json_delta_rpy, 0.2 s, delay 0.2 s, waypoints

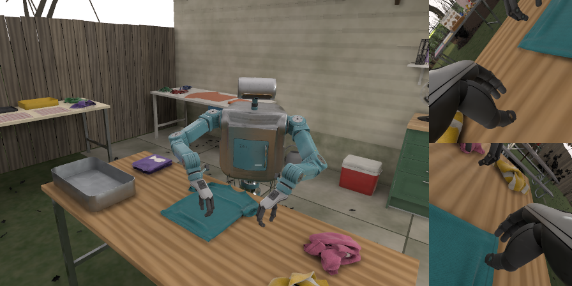R 660 -134 894, 0 0 -100, 70 71 0, 35, tips 15 22 124, 21 72 125, 4 72 125. L 667 127 894, 0 0 -100, -71 71 0, 36, tips 15 -22 124, 21 -73 125, 4 -72 125. Base. Camera 1650 120 1576, -92 -20 -34, -23 97 2

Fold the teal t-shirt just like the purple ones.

{"right": {"position": {"x": 0.4, "y": -0.1, "z": -0.4}, "rotation": {"roll": 0.1, "pitch": -0.1, "yaw": 0.0}, "thumb": {"thumb_x": 0.2, "thumb_y": 0.6, "thumb_z": 0.0}, "index": {"index_x": -0.1, "index_y": -0.9, "index_z": 0.0}, "middle": {"middle_x": 0.0, "middle_y": 0.1, "middle_z": 0.0}}, "left": {"position": {"x": 0.2, "y": 0.6, "z": -1.1}, "rotation": {"roll": 0.1, "pitch": 0.1, "yaw": 0.0}, "thumb": {"thumb_x": 0.3, "thumb_y": -0.3, "thumb_z": 0.0}, "index": {"index_x": -0.1, "index_y": 0.7, "index_z": 0.0}, "middle": {"middle_x": 0.0, "middle_y": -0.1, "middle_z": 0.0}}, "base": {"forward": -4.0, "left": -27.5, "turn_left": 8.2}}
